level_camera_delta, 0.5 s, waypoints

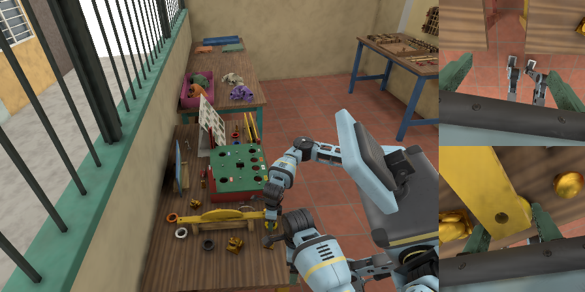R 158 1040 803, -1 100 -1, 24 1 97, 57. L 169 837 483, 0 100 0, 18 0 98, 110. Base. Camera 1065, -5 58 81, 100 8 0

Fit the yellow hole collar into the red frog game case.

R508494500500499500490 L500500500 B500500500
